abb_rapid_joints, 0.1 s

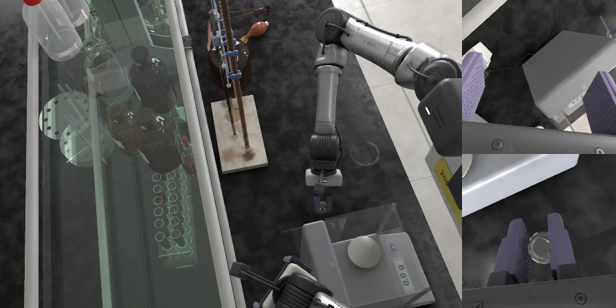R joints 42 66 -90 130 -129 27 -8, 308 -170 133, 18 67 -72, 97 -25 0, 19. L joints 144 20 -146 111 150 -31 172, 496 83 456, 16 -37 -91, -75 -65 13, 94. Torso joints 507. Camera 526 268 1372, 0 -47 -88, -97 20 -11
T_ROB_R: MoveAbsJ [42.2,66.4,-89.7,130.2,-128.7,27.1,-7.8], vmax, fine, tool0;
T_ROB_R: g_MoveTo 19.3;
T_ROB_L: MoveAbsJ [143.8,19.5,-146.0,111.4,149.6,-31.3,172.5], vmax, fine, tool0;
T_ROB_L: g_MoveTo 94.0;
Set_torso [507.4];

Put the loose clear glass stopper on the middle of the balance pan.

T_ROB_R: MoveAbsJ [39.4,65.5,-90.6,135.1,-132.0,29.8,-9.3], vmax, fine, tool0;
T_ROB_R: g_MoveTo 1.3;
